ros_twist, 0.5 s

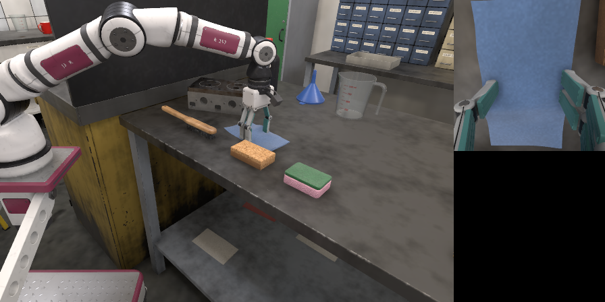R 407 -695 877, 0 -1 -100, -62 79 -1, 76. Camera -402 -585 1281, 86 -2 -50, -2 -100 1

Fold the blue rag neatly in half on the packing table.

twist: {linear: {x: 0.012, y: 0.016, z: -0.002}, angular: {x: 0.00, y: 0.00, z: 0.00}}
gripper: {position: 0.076}
